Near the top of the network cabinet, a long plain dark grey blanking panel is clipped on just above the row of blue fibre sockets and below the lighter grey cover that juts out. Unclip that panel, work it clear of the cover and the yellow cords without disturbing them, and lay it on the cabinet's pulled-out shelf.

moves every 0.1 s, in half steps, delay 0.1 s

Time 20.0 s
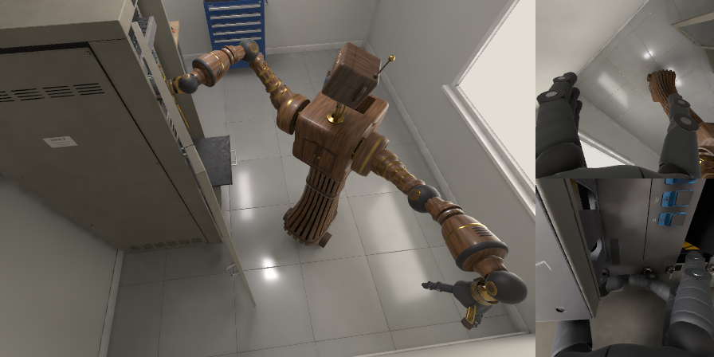C558 R360681457402504479503600506006t500489629i523589640m500513631r477587640e475684533 L639733276500600500422500562126t500576645i523426647m500426647r477426647e632709355

R507496504r500493504
R509494503
R512494505
R514494504
R516494506
R518494505
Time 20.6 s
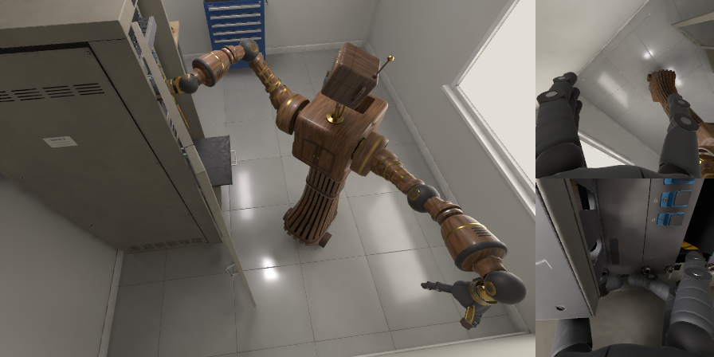C558 R360681458402504479503600506006t500489629i523589640m500512632r477585642e475684534 L639733276500600500422500562126t500576645i523426647m500426647r477426647e632709355

R520494504
R523494506
hold
R525492505t500523482m500470472r500495502
hold
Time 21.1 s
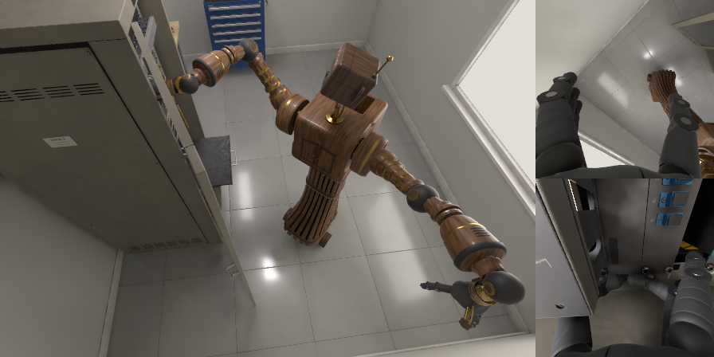C558 R361681458402504479503600506005t500489630i523589640m500511632r477584642e476684535 L638733276500600500422500562126t500576645i523426647m500426647r477426647e632709355

Rr500496502
R503498503
hold
R496500501
R501502502502500499500
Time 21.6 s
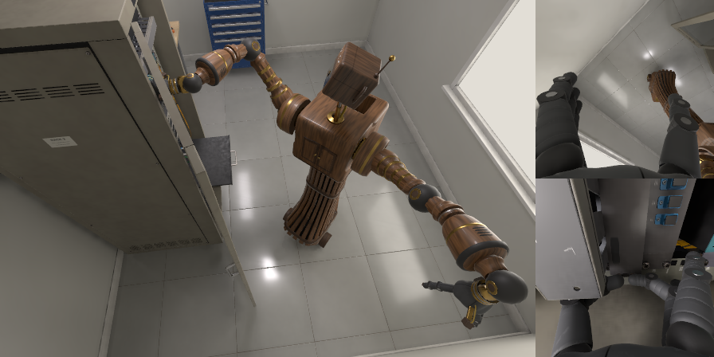C558 R364681458402503480502600505005t500490631i523589640m500512632r477578645e476684536 L639733276500600500422500562126t500576645i523426647m500426647r477426647e632709355

R505504503
hold
R502500501
hold
hold
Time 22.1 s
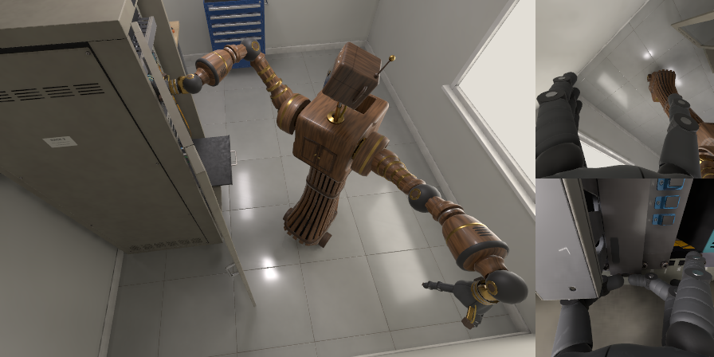C558 R364681458402504480503600506005t500490631i523589640m500512632r477578645e476684536 L640733276500600500422500562126t500576645i523426647m500426647r477426647e632709355

hold
hold
R503498497
R501500496
R499500496
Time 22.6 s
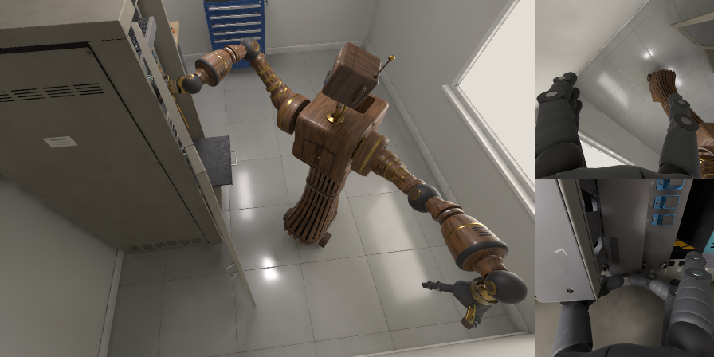C558 R364682458402504480503600506005t500490631i523589640m500512632r477578645e476684535 L639733276500600500422500562126t500576645i523426647m500426647r477426647e632709355

L501500502
R502500501
R501500502
Rt500515488m500477484 L498498499
Rt500504498m500494497
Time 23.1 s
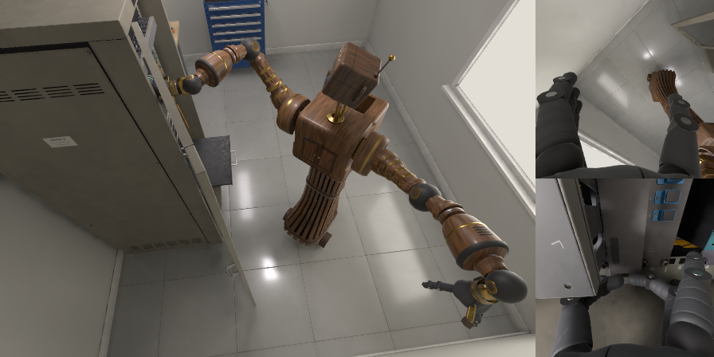C558 R364682457402504480503600506005t500490631i523589640m500512632r477578645e476684535 L640733277500600500422500562126t500576645i523426647m500426647r477426647e632708355

Rt500499500m500501500 L500500500
Rt500497500m500502500
Rt500496500m500504500 L505500503
Rt500496500
Rt500497500m500501500
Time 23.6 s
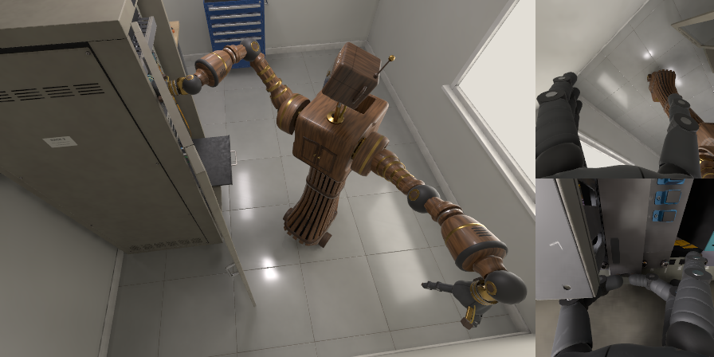C558 R364682457402504480503600506009t500488631i523589640m500514633r477578645e476684535 L639733276500600500422500562126t500576645i523426647m500426647r477426647e631709355

L500498500
R498500501t500498500m500501500
R499500504502500499500m500501500
R498500509506500500500t500495499i500505497m500503499r500508496
R499500511513500502500t500496499i500507495m500501499r500514492
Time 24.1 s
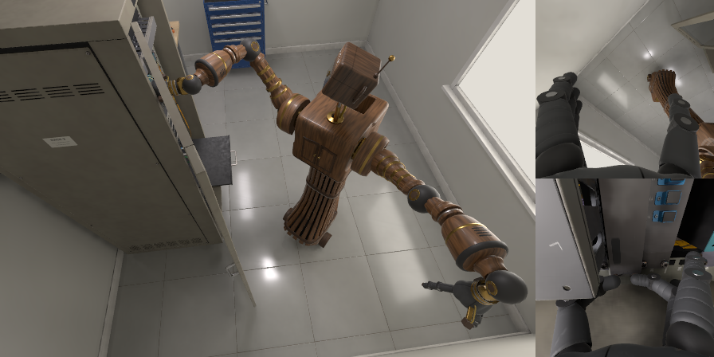C558 R364682458402504480503600507014t500485631i523589640m500516633r477578645e476684535 L640733276500600500422500562126t500576645i523426647m500426647r477426647e631709354

R499502511518502505500t500495499i500509493m500503499r500516491
R499504511518502505500m500502499r500513491
R498504509516500504500t500496499i500507494m500504499r500511492
R498504509513500502500t500496499i500507494r500505496
R498504509509500503500t500496500i500507494m500504500r500507494
